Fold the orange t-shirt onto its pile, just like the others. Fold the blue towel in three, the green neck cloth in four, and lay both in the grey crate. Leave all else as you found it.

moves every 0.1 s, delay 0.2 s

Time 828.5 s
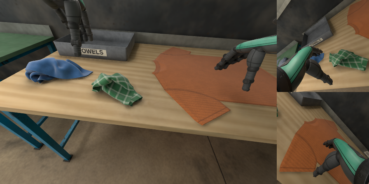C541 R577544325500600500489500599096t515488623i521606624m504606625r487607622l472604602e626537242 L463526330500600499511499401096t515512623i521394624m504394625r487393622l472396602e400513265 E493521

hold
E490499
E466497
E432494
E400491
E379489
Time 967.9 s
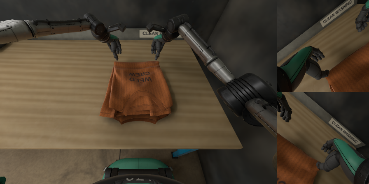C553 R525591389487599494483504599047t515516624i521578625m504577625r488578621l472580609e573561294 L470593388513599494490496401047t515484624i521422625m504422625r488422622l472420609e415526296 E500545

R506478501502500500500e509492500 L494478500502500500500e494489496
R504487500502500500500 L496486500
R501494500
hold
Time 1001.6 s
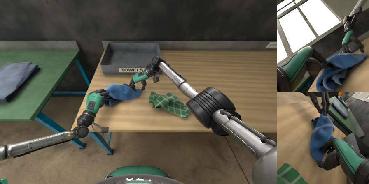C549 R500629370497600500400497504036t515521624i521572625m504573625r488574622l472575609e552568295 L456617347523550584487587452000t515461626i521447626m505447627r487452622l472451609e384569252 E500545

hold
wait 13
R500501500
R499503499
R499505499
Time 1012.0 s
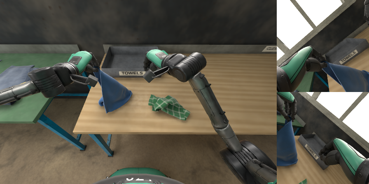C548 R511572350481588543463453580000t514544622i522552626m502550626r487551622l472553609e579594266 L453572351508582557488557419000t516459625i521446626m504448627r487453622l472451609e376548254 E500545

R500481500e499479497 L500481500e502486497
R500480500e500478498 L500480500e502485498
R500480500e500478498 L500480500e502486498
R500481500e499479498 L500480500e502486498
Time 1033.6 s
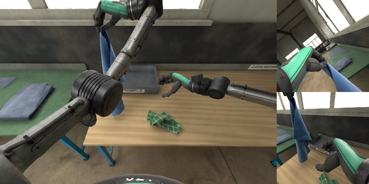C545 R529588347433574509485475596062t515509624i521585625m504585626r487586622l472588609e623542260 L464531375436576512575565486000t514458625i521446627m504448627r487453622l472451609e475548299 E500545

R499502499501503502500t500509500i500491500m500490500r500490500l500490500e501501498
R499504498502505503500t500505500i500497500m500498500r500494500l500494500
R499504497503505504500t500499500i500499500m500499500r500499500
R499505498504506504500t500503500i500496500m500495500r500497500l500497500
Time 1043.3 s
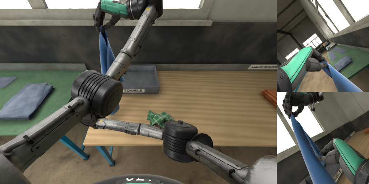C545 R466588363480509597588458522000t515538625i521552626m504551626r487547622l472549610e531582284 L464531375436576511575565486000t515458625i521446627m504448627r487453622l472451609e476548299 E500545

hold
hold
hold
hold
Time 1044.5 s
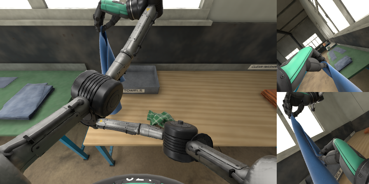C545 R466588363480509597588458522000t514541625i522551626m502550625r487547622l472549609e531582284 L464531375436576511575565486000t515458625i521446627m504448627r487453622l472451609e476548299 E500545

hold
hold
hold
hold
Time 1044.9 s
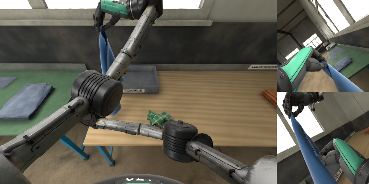C545 R466588363480509597588458522000t514541625i522551626m502550625r487547622l472549609e531582284 L464531375436576511575565486000t515458625i521446627m504448627r487453622l472451609e476548299 E500545

hold
R504499499499500498500 L500499499500502500500
R508499498499499497500 L501499499500504500500
R510498498499498497500 L501500498500505500500e495511500
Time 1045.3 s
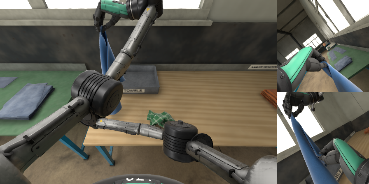C545 R466588363480509597588458522000t514541625i522551626m502550625r487547622l472549609e531582284 L464531375436576512575565486000t515458625i521446627m504448627r487453622l472451609e476548299 E500545

R510498498499498497500 L501500498500505501500e492511501
R510497498499499496500 L500499499501505501500
R511497498499499495500 L500500499501506500500e493511500
R512496498499498495500 L499500498500507500500
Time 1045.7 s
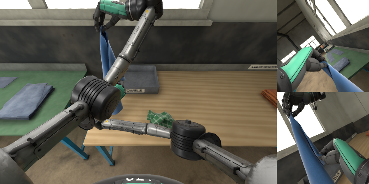C545 R470588362478512597585454525000t514541625i522551626m502550625r487547622l472549609e537584285 L464531374437576517573565480000t515458625i521446627m504448627r487453622l472451609e473552299 E500545

R513496497499498495500 L499500498500508501500e490513500
R514496497499498495500e521505499 L500499498500508501500
R515495498499498495500e521505498 L500500497500508500500e489511500
R516495499499498495500 L500500497500508500500
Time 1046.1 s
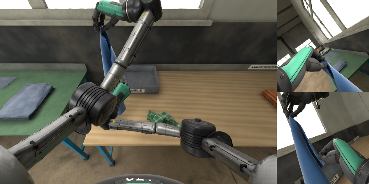C545 R476586361476516596581448529000t514541625i522551626m502550625r487547622l472549609e546584287 L464531374439575524570566473000t515458625i521446627m504448627r487453622l472451609e470558299 E500545

R516494499498498494500 L500499497501508501500e488510500
R516494499498498494500 L500500497501509501500e482512500
R517494500498497493500 L499501496501510501500e479511501
R518493500498497492500 L499501496501511501500e478511500
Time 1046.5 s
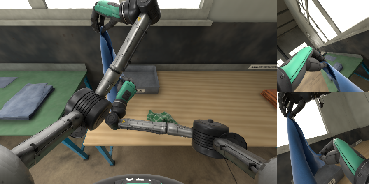C545 R482584360474521594575442533000t514541625i522551626m502550625r487547622l472549609e556585287 L464531373441574532565567465000t515458625i521446627m504448627r487453622l472451609e465563299 E500545

R519492500498497492500 L499500496501512501500e476509500
R519491500498497492500 L499500495501513501500e476509499
R519490501498497492500 L499501494501513501500e480512496
R520489501498497492500 L499501494501512501500e483513494
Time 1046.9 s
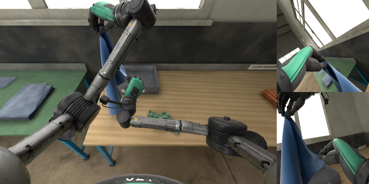C545 R490581360473527592566435538000t514541625i522551626m502550625r487547622l472549609e567583287 L464531372447573543557569455000t515458625i521446627m504448627r487453622l472451609e456568299 E500545

R520489500498497492500 L499502494501512501500e481511495
R519488500498497492500 L499501494501513501500e481511494
R518488501497497491500 L499501495501513501500e484512492
R518486501497497491500 L498501495501513500500e485512491
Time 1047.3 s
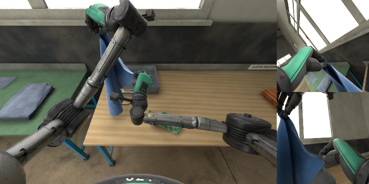C545 R499577360472533590556429543000t514541625i522551626m502550625r487547622l472549609e579578287 L464532370455571554546570446000t515458625i521446627m504448627r487453622l472451609e447573297 E500545

R518484501497496491500 L498501495501513500500
R518483501497496490500 L498502495501513500500
R518482501497496490500 L499501495501513500500e480508492
R517481502497496491500 L499501495501513501500e479506492
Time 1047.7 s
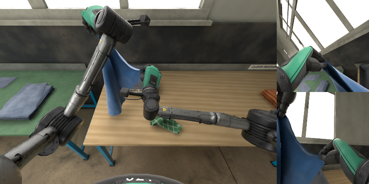C545 R508570360472542586541424550000t514541625i522552626m502550625r487547622l472549609e593569286 L464533368468570564533571438000t516458625i521446627m504448627r487453622l472451609e438579292 E500545

R516480502497497491500 L498501495501512501500e482507490
R514480501498497491500 L498501496501512500500
R513480501498496491500 L498501496501512500500
R511480501497496491500 L499501495501512500500
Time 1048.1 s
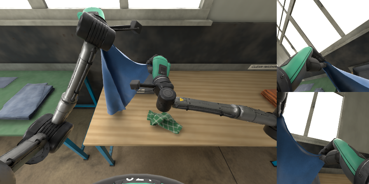C545 R514562361474549583527421555000t514541624i522552626m502550625r487547622l472549609e602561283 L464534366480569570520572434000t516458625i521446627m504449627r487453622l472451609e430582288 E500545

R509480501497497491500 L499501495501512500500
R508481501498497492500e510481497 L498501496501511500500
R507481501498497492500 L498501497500510500500
R506482501498497492500 L499501497500509500500
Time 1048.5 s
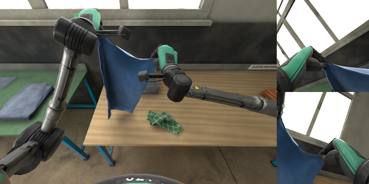C545 R518555361476555580515421559000t514541624i522552626m502550625r487547622l472549609e606555282 L464534365491568573509573433000t516458625i521446627m504449627r487453622l472451609e426585284 E500545

R506482501498497493500 L498501497501509500500
R506482501498497493500 L499501497501509500500
R504482500498497493500 L499500497500508500500t504461478
R503484500498498493500 L499501497500508500500
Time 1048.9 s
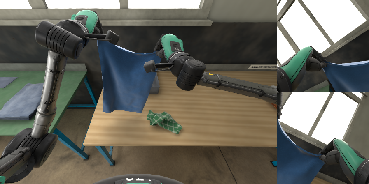C545 R521547361479560577503422562000t515542624i522552626m502550625r487547622l472549609e610548280 L464535364501567574499574433000t516458625i521445627m504449627r487453622l472451609e421587280 E500545

R503484501498498494500 L498501497500508500500
R503485501498498495500 L498500497500507500500
R502486500498498495500 L499500497501506500500
R501487500498498495500 L500500498501506500500
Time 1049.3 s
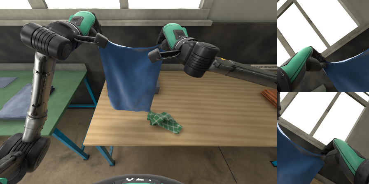C545 R523540361483564575493424564000t515542624i522552626m502550625r487547622l472549609e612543279 L464535362510568573491574433000t516458625i521445627m504449627r487453622l472451609e417587277 E500545

R501488500499498496500e501490500 L500500498500505499500
R501493500e501491499
R501498500500500499500e500498500 L500501499500501500500
R500499500e499499501 L500499500
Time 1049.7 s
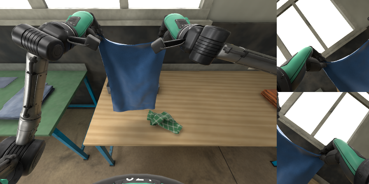C545 R523535361485567573487425565000t515542624i522552626m502549625r487547622l472549609e612538279 L464535362516567573487574434000t516458625i521445627m504449627r487453622l472451609e414587275 E500545

hold
hold
hold
hold
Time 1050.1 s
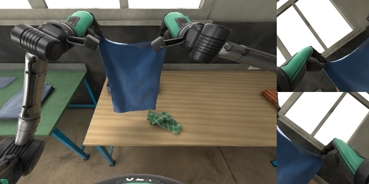C545 R523535361485567573487426566000t515542624i522552626m502549625r487547622l472549609e612537279 L464535362516567573486574435000t516458625i521445627m504449627r487453622l472451609e414587275 E500545

hold
hold
hold
hold
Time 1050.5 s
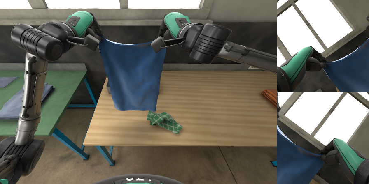C545 R523535361485567573487426566000t515542624i522552626m502549625r487547622l472549609e612537280 L464535362516567573486574435000t516458625i521445627m504449627r487453622l472451609e414587275 E500545

hold
hold
hold
hold
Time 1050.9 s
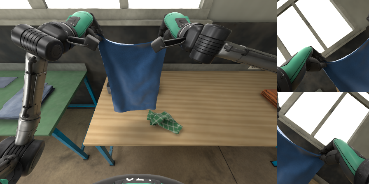C545 R523535361485567573487426566000t515542624i522552626m502549625r487547622l472549609e612537279 L464535362516567573486574434000t516458625i521445627m504449627r487453622l472451609e414587275 E500545

hold
hold
hold
hold
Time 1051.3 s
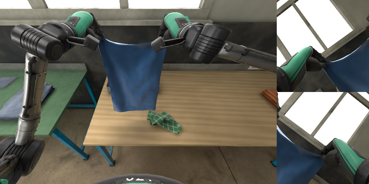C545 R523535361485567573487426566000t515542624i522552626m502549625r487547622l472549609e612537279 L464535362516567573486574435000t516458625i521445627m504449627r487453622l472451609e414587275 E500545

hold
hold
hold
hold
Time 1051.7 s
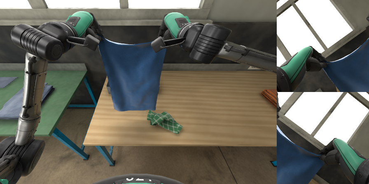C545 R523535361485567573487426566000t515542624i522552626m502549625r487547622l472549609e612537279 L464535362516567573486574435000t516458625i521445627m504449627r487453622l472451609e414587275 E500545

hold
hold
hold
B498502500
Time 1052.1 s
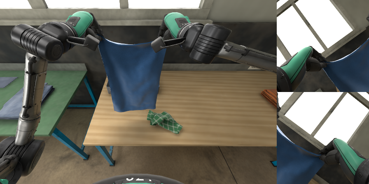C545 R523535361485567573487426566000t515542624i522552626m502549625r487547622l472549609e612537279 L464535362516567573486574435000t516458625i521445627m504449627r487453622l472451609e414587275 E500545

B492505500
B484510500
B476515500
B468520499
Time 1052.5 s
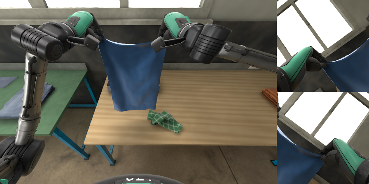C545 R523536361485567572487426566000t515542624i522552626m502549625r487547622l472549609e612537279 L464536361516567572486574434000t516458625i521445627m504449627r487453622l472451609e413587274 E500545

B462523499
B459526500
B458527500
B457527499
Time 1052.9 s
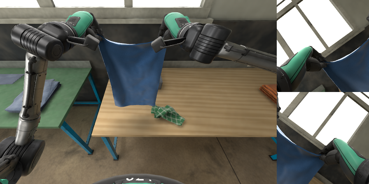C545 R523535361485567573487426566000t515542624i522552626m502549625r487547622l472549609e614537282 L464535362516567573486574434000t516458625i521445627m504449627r487453622l472451609e415587277 E500545

B459526499
B463524500
B468520500
B474515499
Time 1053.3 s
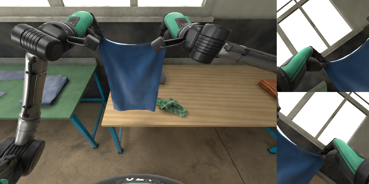C544 R523535361485567573487426565000t515542624i522552626m502549625r487547622l472549609e614538282 L464535362516567573487574435000t516458625i521445627m504449627r487453622l472451609e415587277 E500545

B482511499
B491506500
hold
hold
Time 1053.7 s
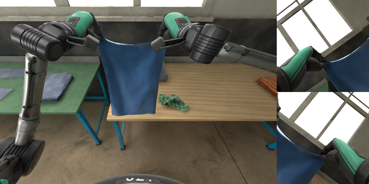C544 R523535361485567573487425565000t515542624i522552626m502549625r487547622l472549609e613538281 L464535362516567573487575435000t516458625i521445627m504449627r487453622l472451609e414587276 E500545

hold
hold
hold
hold
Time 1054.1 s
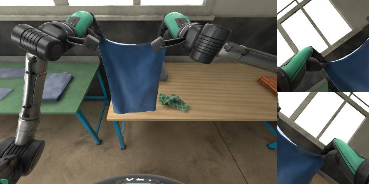C545 R523535361485567573487426566000t515542624i522552626m502549625r487547622l472549609e612537279 L464535362516567572486574434000t516458625i521445627m504449627r487453622l472451609e413587274 E500545

hold
hold
hold
R501501497497500500500 L500502497497500501500
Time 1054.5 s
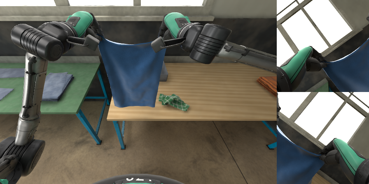C544 R523535361485567573487426565000t515542624i522552626m502549625r487547622l472549609e612538280 L464535362516567573487574435000t516458625i521445627m504449627r487453622l472451609e414587275 E500545

R500503493495501499500 L499504493495499501500
R500504491493501498500 L499505491493499501500
R501506491492501498500 L499507490492499502500
R502508491491501498500 L500510491491499502500
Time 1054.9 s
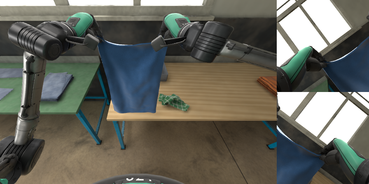C545 R523536360486571569487429569000t515542624i522552626m502549625r487547622l472549609e612537279 L463537360515571569486571431000t516458625i521445627m504449627r487453622l472451609e413587275 E500545

R501510491490501498500 L500512491490499502500
R501512491489501498500 L500513491489499502500
R500514491489501498500 L500515491489499503500
R500515491491501498500 L500517491490500502500
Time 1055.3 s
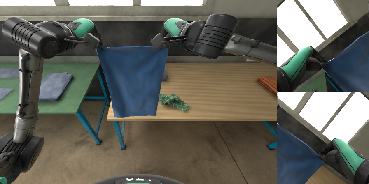C545 R524542355489581557486442580000t515542624i522552626m502549625r487547622l472549609e612535280 L463543355511581557486558420000t516458625i521445627m504449627r487453622l472451609e413585277 E500545

R500517492492501498500 L500517492492500501500
R499519493492500499500 L500519493493500501500
R499519494493500499500 L500520494493500502500
R500520495494500499500e501500499 L500520495493500502500
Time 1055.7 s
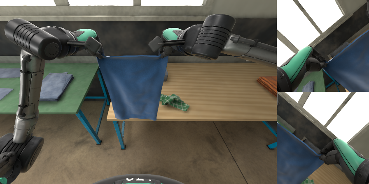C545 R524548351492587548485452586000t515542624i522552626m502549625r487547622l472549609e611536281 L463550351509587548485549414000t516458625i521445627m504449627r487453622l472451609e413586276 E500545

R500520495494500499500e501500499 L500519496494500501500
R501517496495500499500 L500517496495500501500
R500515497496500499500 L500514497496500501500
R500508499 L500508498
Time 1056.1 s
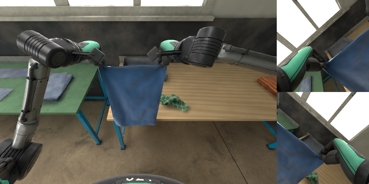C545 R524558349493592540485460590000t515542624i522552626m503549625r487547622l472549609e611537280 L463559349507592540484540410000t516458625i521445627m504449626r487453622l472451609e412588273 E500545

hold
hold
hold
hold
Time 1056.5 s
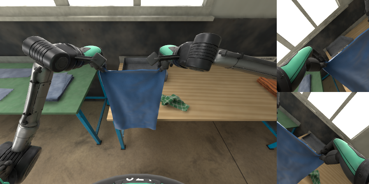C545 R524561348493593537484462591000t515542624i522552626m503549625r487547622l472549609e611538280 L463562348507593537483538409000t516458625i521445627m504449626r487453622l472451609e412589271 E500545

hold
R500500499
hold
hold
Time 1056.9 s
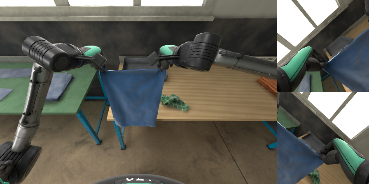C545 R524561348493593537484462591000t515542624i522552626m503549625r487547622l472549609e611538280 L463562348507593537483538409000t516458625i521445627m504449626r487453622l472451609e412589271 E500545

hold
hold
hold
hold
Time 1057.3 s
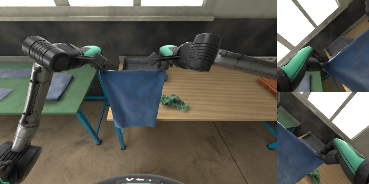C545 R524561348493593537484462591000t515542624i522552626m503549625r487547622l472549609e611538280 L463562348507593537483538409000t516458625i521445627m504449626r487453622l472451609e412589271 E500545

hold
hold
hold
hold
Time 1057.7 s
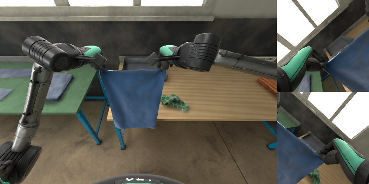C545 R524561348493593537484462591000t515542624i522552626m503549625r487547622l472549609e611538280 L463562348507593537483538409000t516458625i521445627m504449626r487453622l472451609e412589271 E500545

hold
hold
hold
hold
